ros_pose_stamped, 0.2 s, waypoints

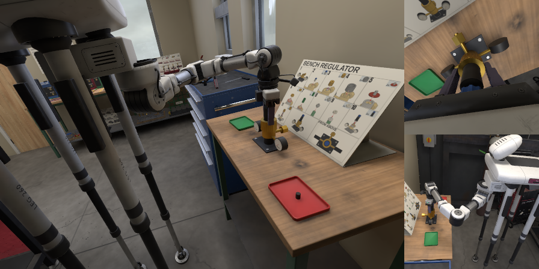R 659 -29 964, -1 0 -100, -28 -96 0, 58. Base. Camera 309 -633 1282, 12 88 -46, 96 -22 -17
pose: {position: {x: 0.6593, y: -0.0292, z: 0.9641}, orientation: {x: 0.990, y: -0.141, z: -0.005, w: 0.001}}
gripper: {position: 0.0582}
base: {forward: 0.0000, left: 0.0000, turn_left: 0.000}

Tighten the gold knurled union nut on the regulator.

pose: {position: {x: 0.6606, y: -0.0297, z: 0.9642}, orientation: {x: 0.990, y: -0.141, z: -0.001, w: -0.001}}
gripper: {position: 0.0682}
base: {forward: 0.0002, left: -0.0001, turn_left: 0.000}
